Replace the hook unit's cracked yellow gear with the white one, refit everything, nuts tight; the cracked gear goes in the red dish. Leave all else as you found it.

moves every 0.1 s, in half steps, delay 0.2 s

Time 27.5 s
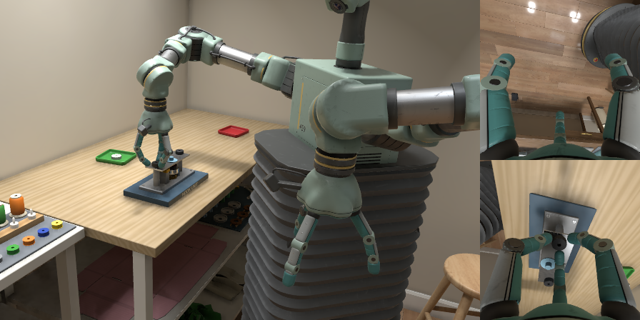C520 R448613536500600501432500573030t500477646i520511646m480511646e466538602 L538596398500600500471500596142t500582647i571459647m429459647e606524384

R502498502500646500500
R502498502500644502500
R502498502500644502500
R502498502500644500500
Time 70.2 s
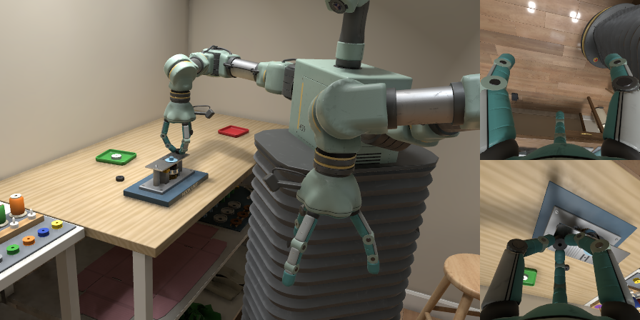C520 R461613565500600500451500413019t500482645i515508645m485508645e483555632 L538596398500600500471500596142t500582647i571459647m429459647e606524384

R502496500500388500500
R502496500500364500500
R502496500500358500500i493494496m510495495
R502496500500356500500t500508497i492493495m512495494e500476500
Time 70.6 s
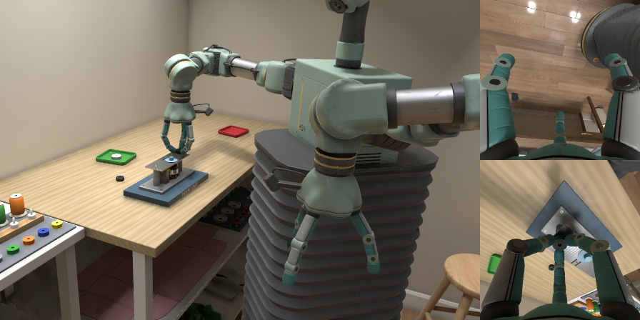C520 R461613565500600500489500401019t500482645i514509645m484508646e483555632 L538596398500600500471500596142t500582647i571459647m429459647e606524384

R502496500500354500500t500509496i490492494m513494493
R502496500498354500500t500511495i488491493m515493492
R502496500498354500500
R502496502500356500500m514493493
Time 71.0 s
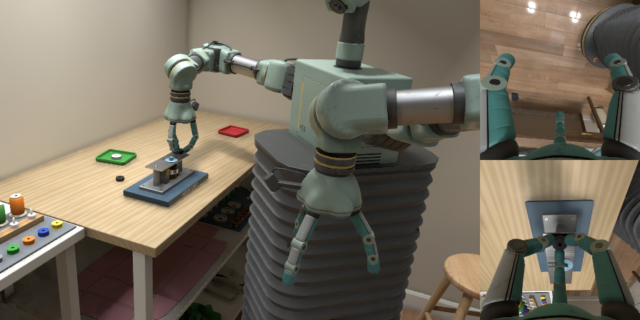C520 R461613565500600500566500425019t500482645i515509645m484508645e483551632 L538596398500600500471500596142t500582647i571459647m429459647e606524384

R502496502500356502500
R502496500500356500500
R502496500500354500500e499478496
R502496500500354500500
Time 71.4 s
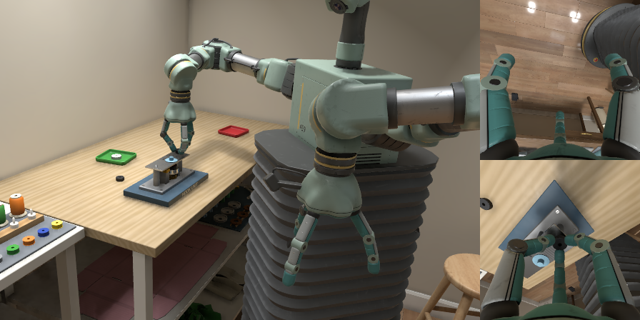C520 R461613565500600500600500499018t500482645i515509645m485508645e483549632 L538596398500600500471500596142t500582647i571459647m429459647e606524384

R502496502500354500500
R502496500500356500500
R500496500500356500500
R500496500498354500500e501478496
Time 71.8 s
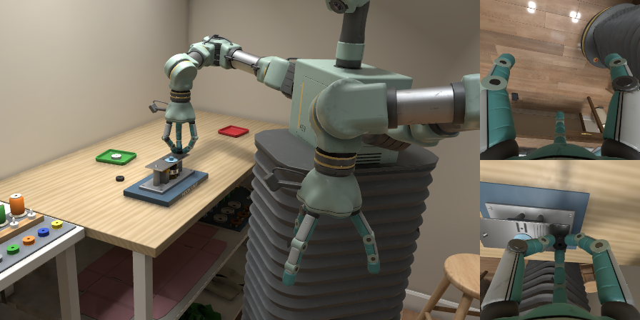C520 R461613565500600500567499574018t500483645i515508645m485508645e483546632 L538595398500600500471500596142t500582647i571459647m429459647e606524384

R500496500498354500500
R502496500500354500500
R502496500500356500500
R502496500500354500500
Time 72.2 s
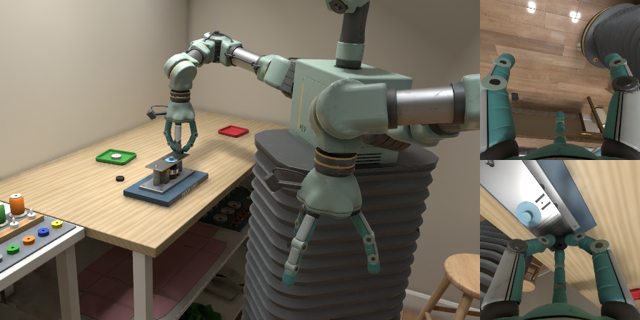C520 R461613565501600500490500600018t500483645i515509645m485508646e483543631 L538596398500600500471500596142t500582647i571459647m429459647e606524384

R502496500500354500500
R502496500500354500500
R502496500500356500500e501480496
R502496500500356500500i489490492m514494492
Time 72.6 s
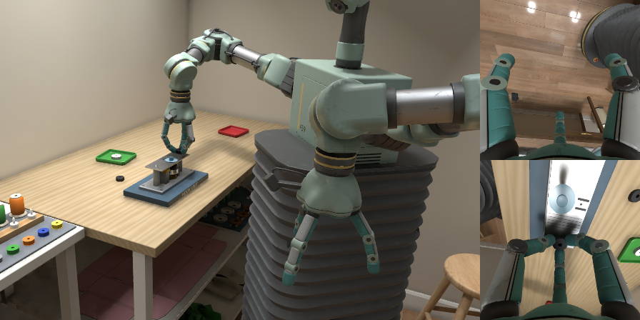C520 R461612565500600501419500559018t500483645i515509645m485508646e483540631 L538596398500600500471500596142t500582647i571459647m429459647e606524384

R502496500500378500500
R502496500500418500500
R502496500500458500500t500505498i494495497m507497497
R502496498500480500500t500499500i499500500m500499500
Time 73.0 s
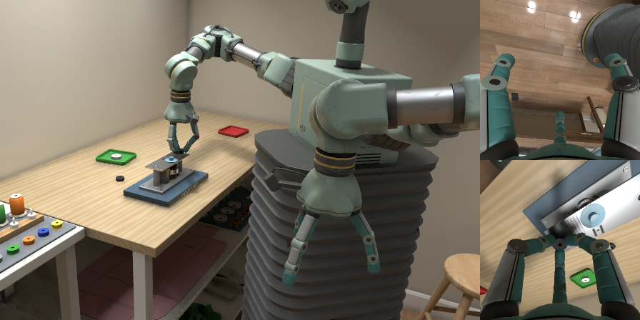C520 R461612565500600500401500486018t500483645i515508645m485508645e484537630 L538596398500600500471500596142t500582647i571459647m429459647e606524384

R502496498500516500500t500498500i501501500m498500500
R502496500500564500500t500497500i502501500m498501500
R502498500500610500500t500497500i503502500m498502500
R502498502500636500500e498512502
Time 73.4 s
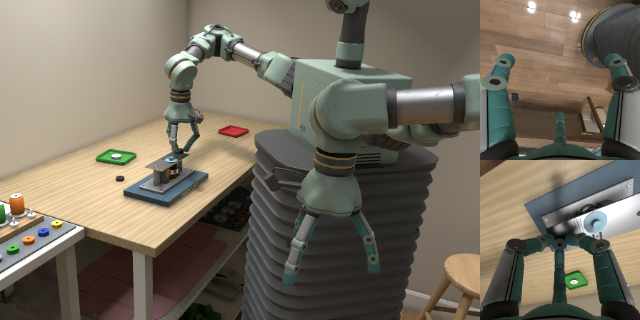C520 R461612565500600500402500479022t500480646i516509645m482509646e483537630 L538596398500600500471500596142t500582647i571459647m429459647e606524384

R502498502500644500500i502501500m498501500
R502498502500646500500t500499500i502501500m498501500
R502498502500644502500t500498501i502501501
R502498502500644502500i502501501m498501501
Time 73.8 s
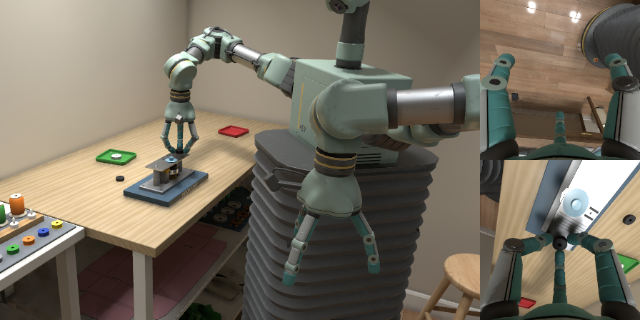C520 R461612565500600501414500551027t500478646i519511646m481511646e483539630 L538596398500600500471500596142t500582647i571459647m429459647e606524384

R502498502500644502500e499514504
R502498500498646500500t500499500m499501500
R502498500500646500500
R502498500500646500500
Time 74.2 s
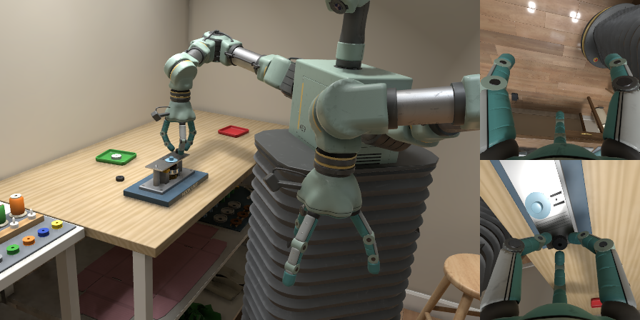C520 R461612565500600500480500598031t500476647i520512646m479512647e483542631 L538596398500600500471500596142t500582647i571459647m429459647e606524384

R502498500500644500500
R502498502500644500500e498512500
R502498502500644500500
R502498502500646500500
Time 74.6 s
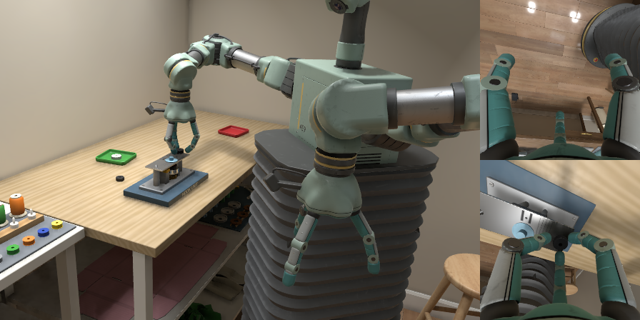C520 R461612565501600500560500580032t500476646i520512646m479512646e483545631 L538596398500600500471500596142t500582647i571459647m429459647e606524384

R502498500500646500500
R502498500500646500500
R502498500500644500500
R502498502500644500500
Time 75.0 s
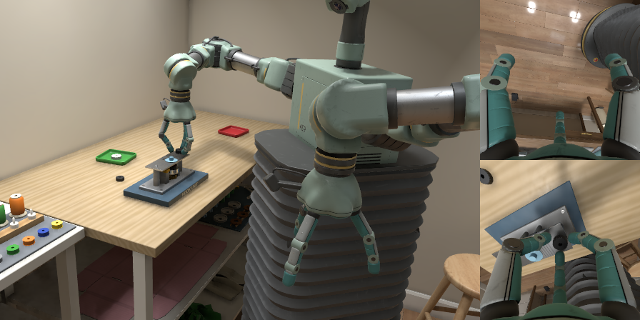C520 R461612565501600500600500509032t500476646i520512646m479512646e483547632 L538596398500600500471500596142t500582647i571459647m429459647e606524384

R502498502500644500500e500512502
R502498500500644500500
R502498500500646500500
R502498500500646500500
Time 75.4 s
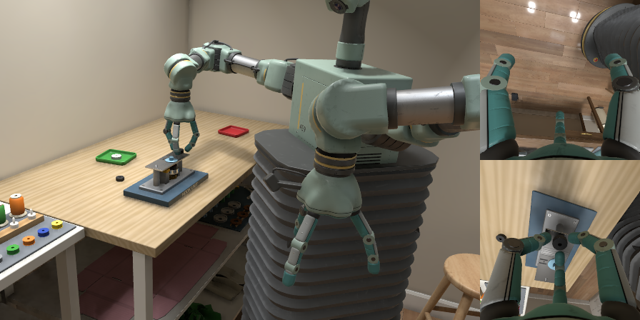C520 R461612565500600499573499432032t500476646i520512646m479512646e483551632 L538596398500600500471500596142t500582647i571459647m429459647e606524384

R502498500500646500500
R502498502500644500500
R502498500500624500500t500508500i493496500m507496500
R502498502500586500500t500512500i490494500m510495500
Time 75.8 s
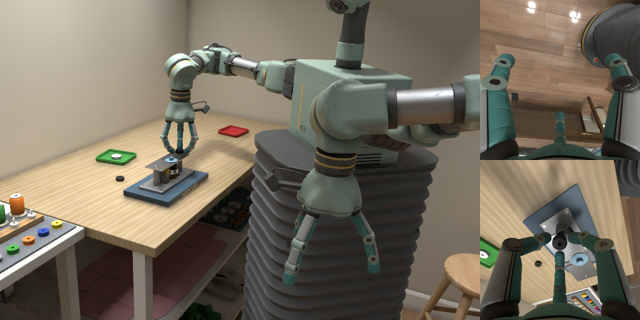C520 R461612565500600500498500400032t500476646i520512646m479512646e483553632 L538596398500600500471500596142t500582647i571459647m429459647e606524384

R502498500500546500500t500512500i490494500m510495500
Rt500500499i499499499m501500499
Rt500504496i494496495m506496495
Rt500509493i487493491m512492491
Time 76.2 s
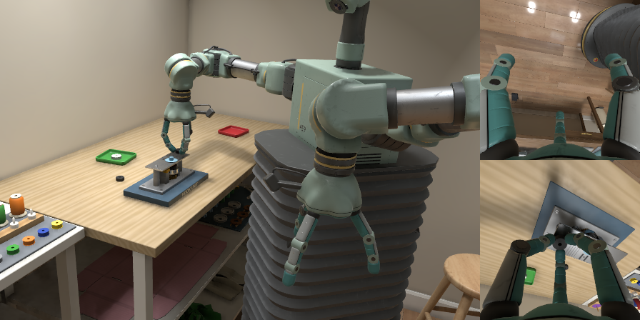C520 R461612565500600500452500412020t500482648i515509648m484510648e483556632 L538596398500600500471500596142t500582647i571459647m429459647e606524384

Rt500512494i485492491m514490491
Ri486493492
R502496502500494500500m512491493e500492500
R502496502500458500500e500486500
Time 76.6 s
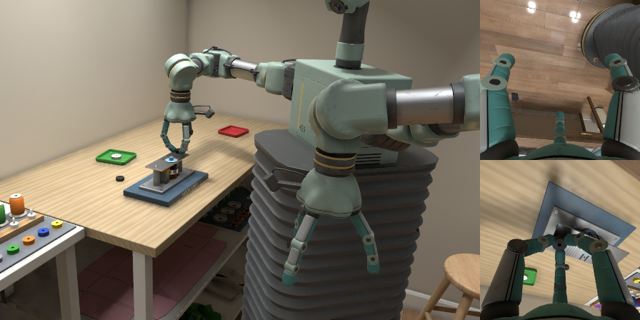C520 R461613565500600500451500413018t500482646i514508646m485509645e483556632 L538596398500600500471500596142t500582647i571459647m429459647e606524384

R502496502500416500500
R502496500500382500500
R502496502500368500500i489490493m513492493
R500496502500366500500
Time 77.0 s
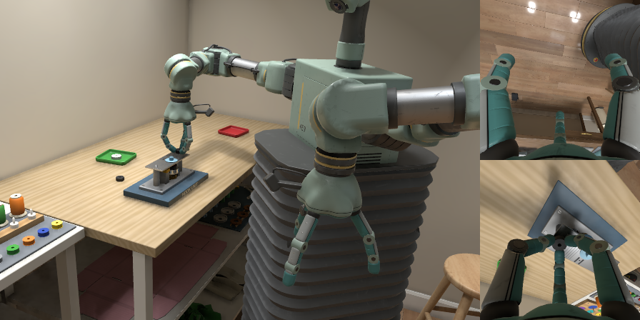C520 R461613565500600500477500403018t500482646i513510645m484508645e483555632 L538596398500600500471500596142t500582647i571459647m429459647e606524384

R500496502500366500500
R500496500500366500500
R500496500500364502500e499478496
R500496500500364500500
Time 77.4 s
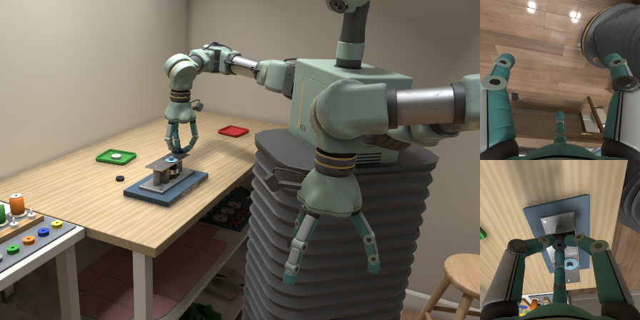C520 R461612565500600500551500414018t500482646i514509645m484508645e483552632 L538596398500600500471500596142t500582647i571459647m429459647e606524384

R500496500498364500500
R500496500498366500500
R502496500498366500500
R502496500500366502500
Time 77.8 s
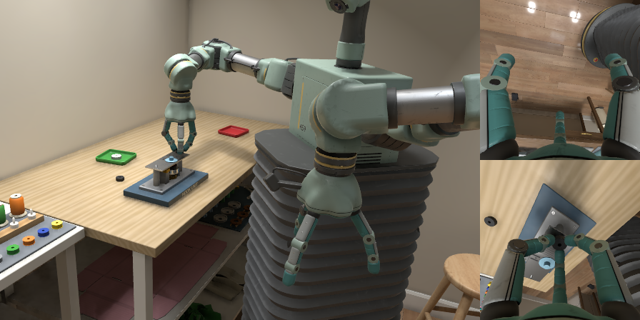C520 R461612565501600500597499475018t500482646i514509646m485508645e483549632 L538596398500600500471500596142t500582647i571459647m429459647e606524384

R502496500500364502500e499478494
R502496500500364502500
R502496500500364500500i489489493m513492493
R502496498500366500500
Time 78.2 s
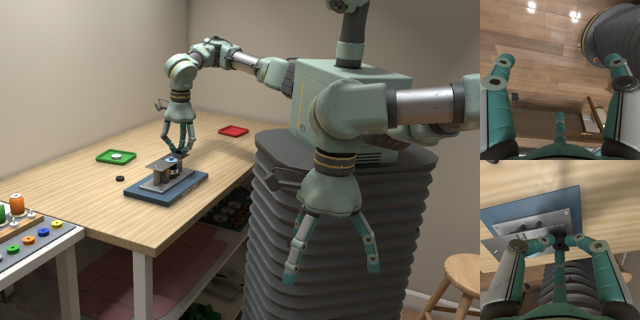C520 R461612565500600500586500550018t500482646i514509646m484508645e483547632 L538596398500600500471500596142t500582647i571459647m429459647e606524384

R502496498500366500500
R502496498500364500500
R502496498500364500500
R502496498500364500500e499480494
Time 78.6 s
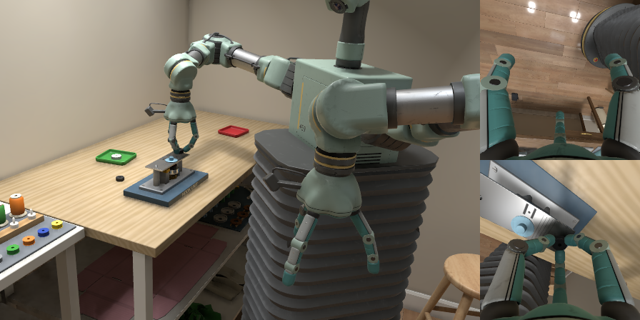C520 R461612565500600500526500596018t500483646i514509646m485509645e483544631 L538595398500600500471500596142t500582647i571459647m429459647e606524384

R502496500500366500500
R502496500500366500500
R502496500500366500500
R502498500500364500500
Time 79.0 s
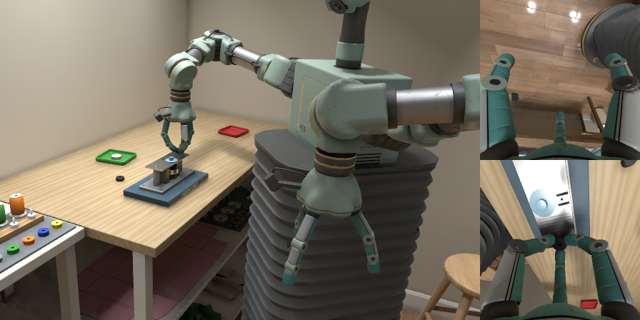C520 R461612565500600500451500587018t500482646i515508646m485509645e483541631 L538596398500600500471500596142t500582647i571459647m429459647e606524384

R502498500500364500500
R504498501500364500500e499480492
R504496501500372500500
R502496500500404500500m511491493
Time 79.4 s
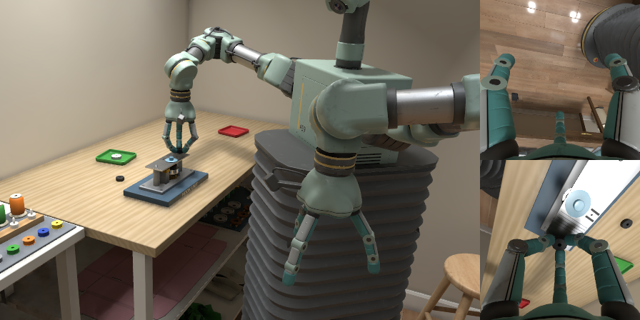C520 R461612565500600500404500527018t500482646i515508646m485509645e484539630 L538596398500600500471500596142t500582647i571459647m429459647e606524384

R502494500500440500500
R502486500
R502480500500490500500
R502480502
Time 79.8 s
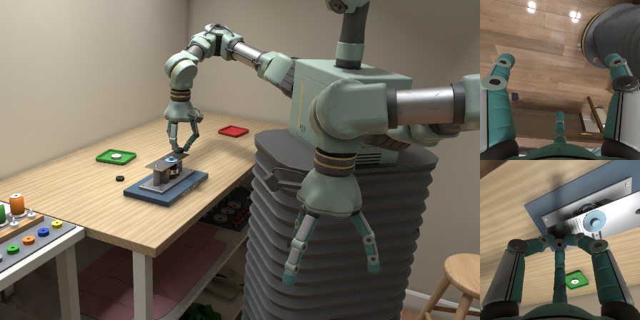C520 R461612565500600500403500474018t500482646i515508646m485508645e484536630 L538596398500600500471500596142t500582647i571459647m429459647e606524384

hold
hold
hold
R502498500
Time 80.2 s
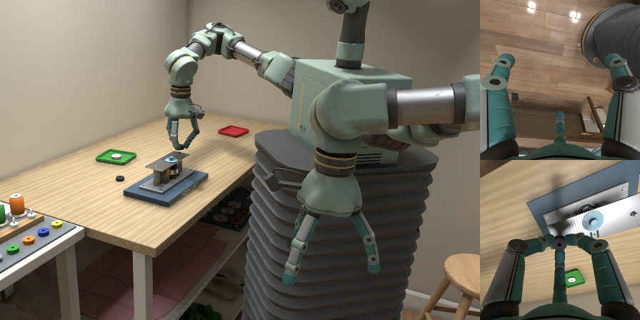C520 R461609565500600500404500472018t500482646i515507646m485508645e484535630 L538596398500600500471500596142t500582647i571459647m429459647e606524384

hold
R491498505500508500500
R472496510500522500500
R443494520500536500500t500512494i488491492m510491494
R413494530500544500500
R391496539500546500500
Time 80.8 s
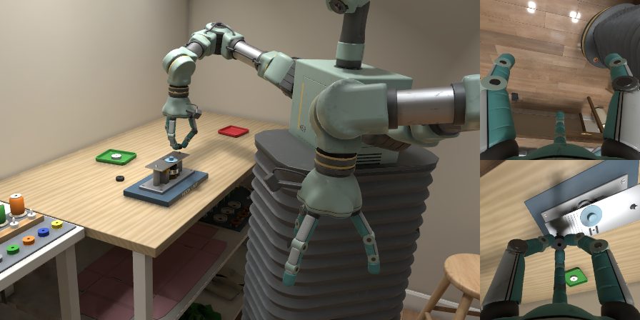C520 R459609566500600500402500479018t500482646i515507646m485508645e484535630 L538596398500600500471500596142t500582647i571459647m429459647e606524384

R379498541500546500500
R381512541500546502500i489492494
R392532537502548502500
R413564530502548502500
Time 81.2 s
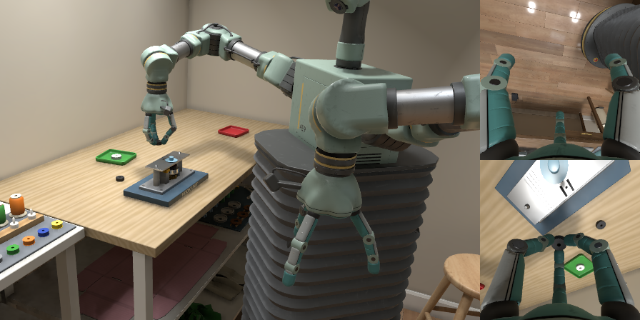C520 R440609572501600500400501505018t500481646i514507645m484507645e482536628 L538596398500600500471500596142t500582647i571459647m429459647e606524384

R438592523502546502500
R461608515500546502500
R480604509500544502500
R493584505500536502500
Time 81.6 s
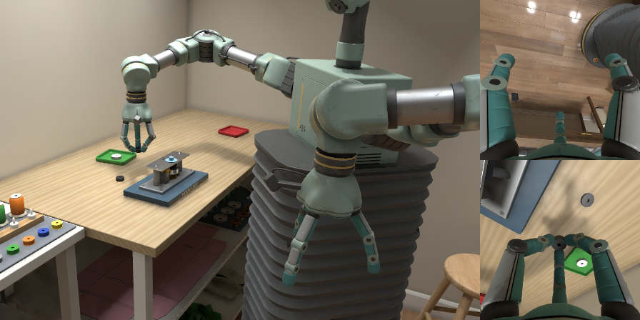C520 R426620576501600501405500532018t500482646i514508645m484507645e476541623 L538596398500600500471500596142t500582647i571459647m429459647e606524384

R500558502
R502534500
R502514500
hold
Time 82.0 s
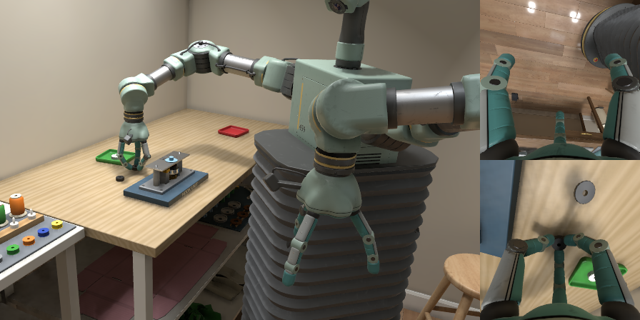C520 R424634577500600501413500550018t500482646i514508645m484507645e474550621 L538596398500600500471500596142t500582647i571459647m429459647e606524384

hold
hold
R502498500t500507497i495495497m506496497
Rt500501500i499500500m501500500
Rt500498500i501501500m499501500
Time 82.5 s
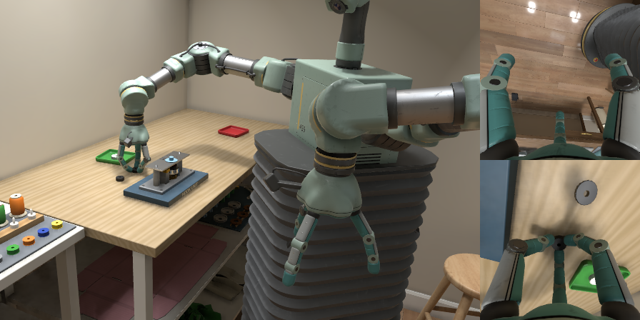C520 R424635577500600500413500550018t500482646i514508645m484507645e473551620 L538596398500600500471500596142t500582647i571459647m429459647e606524384

Rt500497500i502501500m498501500
Rt500496500i503501500m497501500
hold
Ri503502500m498501500
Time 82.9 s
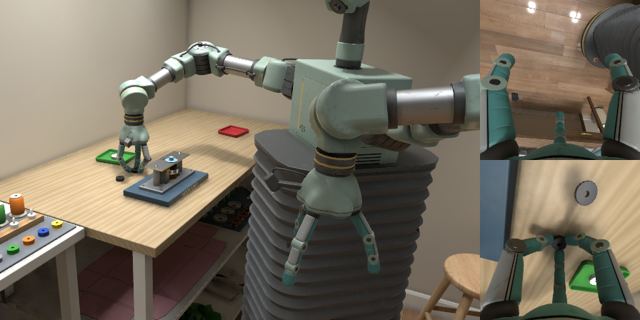C520 R424635577500600500413500550023t500479646i516509646m483509645e473551620 L538596398500600500471500596142t500582647i571459647m429459647e606524384

Ri503502500m498502500
Rt500492500i509506501m493505501
R502496502t500484500i515509501m486510501
R502484502500502500500t500477500i521513501m479513501
R502464502t500474500i524514500m476514500
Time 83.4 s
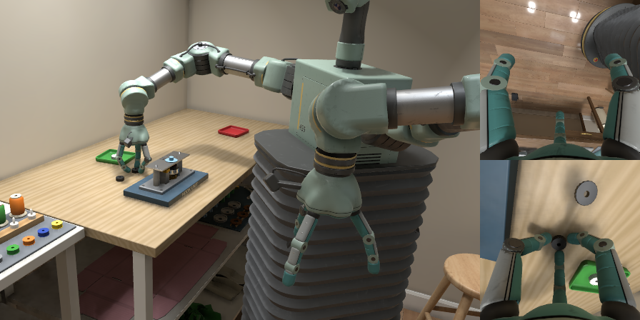C520 R424636577500600500413500550032t500475647i521511646m479511646e473551620 L538596398500600500471500596142t500582647i571459647m429459647e606524384

R502432500500512500500t500481500m482511500e506460501
R505400497500526500500
R511380492500540500500
R523378483500548500500
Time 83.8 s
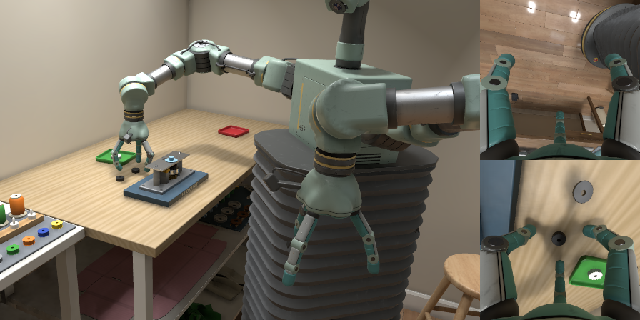C520 R424631577500600500414500551088t500447647i545526647m455526647e474548621 L538596398500600500471500596142t500582647i571459647m429459647e606524384

R539402471500550500500
R555438457500550500500
R575470442500550500500
R594490427500550500500
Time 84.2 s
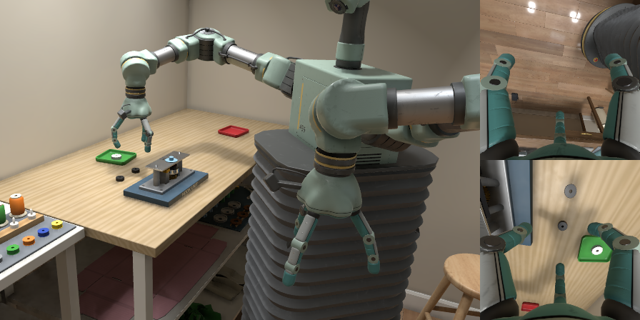C520 R427612575500600500429500571097t500443647i549528647m451529647e477539622 L538596398500600500471500596142t500582647i571459647m429459647e606524384

R605496416498550500500
R612498409498550500500
R605498416498550498500
R591498428500550498500
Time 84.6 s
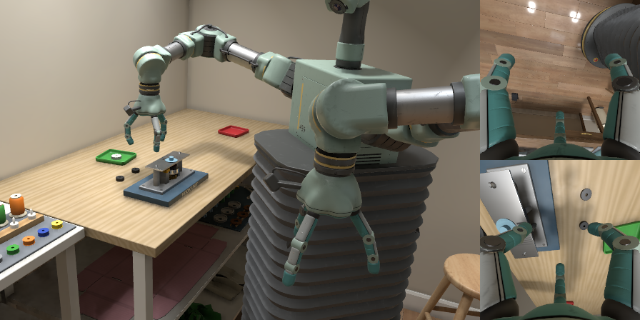C520 R441609563499600501452499588097t500443647i549528647m451529647e477537622 L538596398500600500471500596142t500582647i571459647m429459647e606524384

R564498451500564498500
R536498473498586500500
R516498490498608500500
R506498501498620500500
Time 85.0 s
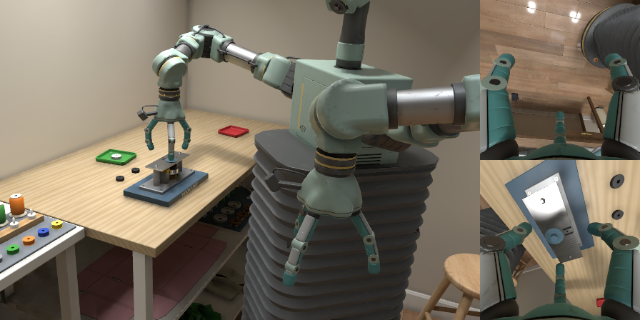C520 R456608551500600501480499598097t500443647i549528647m451529647e474537617 L538596398500600500471500596142t500582647i571459647m429459647e606524384

R502498502500622500500e496512499
R502498502500624500500
R500498500500622500500
R502498500500624500500
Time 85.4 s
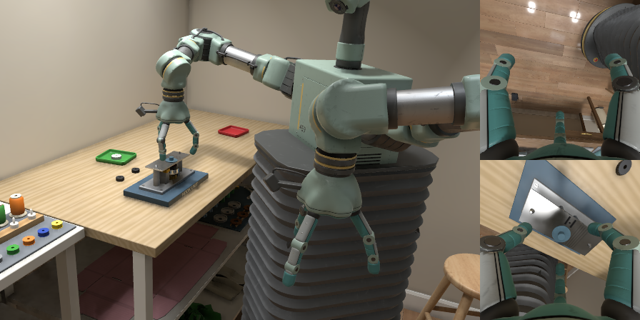C520 R458608549500600500543500590097t500443647i549528647m451529647e473540617 L538596398500600500471500596142t500582647i571459647m429459647e606524384

R502498502500624500500
R502498502500624500500
R502498502500622500500
R502498502500622500500e498512500
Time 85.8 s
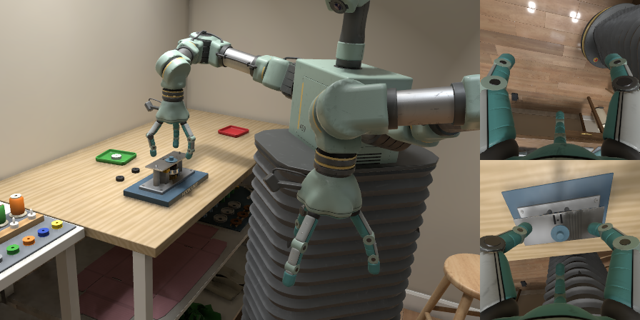C520 R458608549500600500592500540097t500443647i549528647m451529647e473543618 L538596398500600500471500596142t500582647i571459647m429459647e606524384

R502498502500602500500
R502498502500564500500
hold
hold
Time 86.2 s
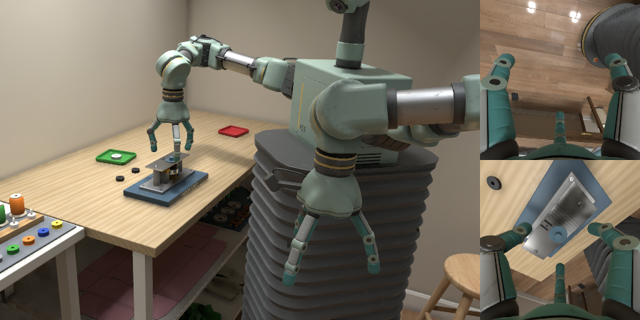C520 R458608549500600500596500472097t500443647i549528647m451529647e473545618 L538596398500600500471500596142t500582647i571459647m429459647e606524384

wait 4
R500500502
hold
hold
R502498502
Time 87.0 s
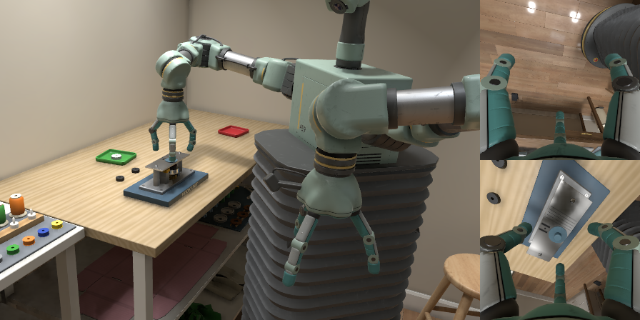C520 R458609549501600500592499461097t500443647i549528647m451529647e473546618 L538596398500600500471500596142t500582647i571459647m429459647e606524384

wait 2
R502516502
R502534502
R502544502500498500500
R502538502t500505500i496498500m503498500
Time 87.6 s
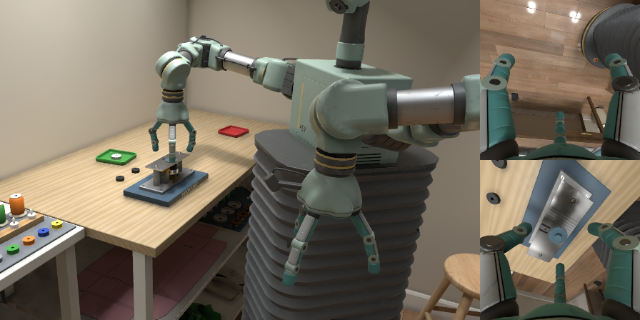C520 R458610549500600500592500461097t500443647i549528647m451529647e473546618 L538596398500600500471500596142t500582647i571459647m429459647e606524384

R502522502500500502500t500513500i489494500m510494500
R502510500500502502500
Rt500510500i490494500m510494500
R502498500500502500500t500497500i491494500m510494500
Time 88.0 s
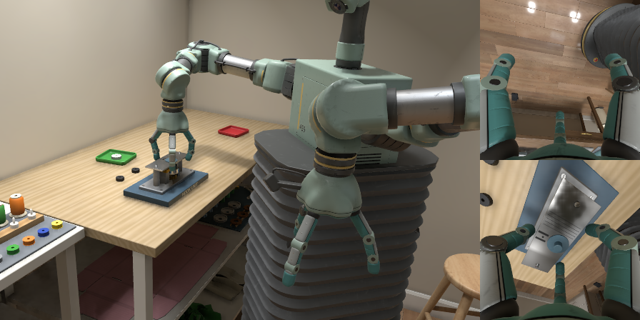C520 R458616549500600500592500461083t500451647i543525647m456526647e472550618 L538596398500600500471500596142t500582647i571459647m429459647e606524384

Rt500505499i495496499m505497499
Rt500511498i491493498m509494498
R502498502t500518497i489492497m510492497
Ri490491497m509491497
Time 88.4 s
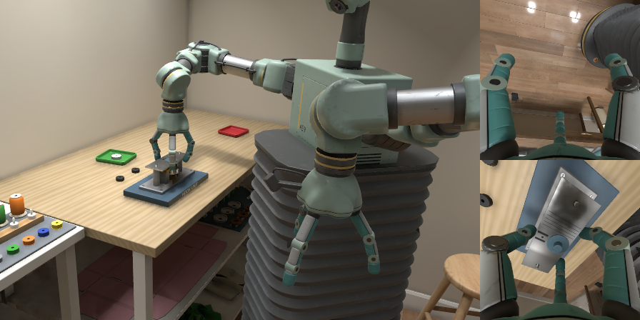C520 R458616549500600500592500460072t500451647i535522647m464522647e472550618 L538596398500600500471500596142t500582647i571459647m429459647e606524384

R502490502t500520497i489489497m510488497
R502478502t500519497i491488497
R502464502t500518497i492487497m508487497
R502454502
